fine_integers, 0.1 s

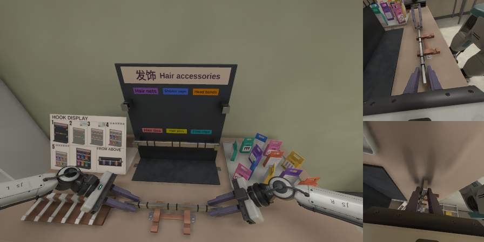R 379 -110 29, 2 75 -66, -100 1 -2, 26. L 382 206 29, -1 -76 -65, -100 2 -1, 26. Base. Head 2 33. Camera 159 3 585, 84 3 -55, 4 -100 0
37934,-10984,2889,-17063,17156,7570,2558,38245,20630,2909,16932,-17263,7879,2646,0,0,0,385,5771

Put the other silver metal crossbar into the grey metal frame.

37847,-10978,2889,-17066,17163,7561,0,38255,20643,2971,16949,-17274,7876,46,0,-1,0,385,5772
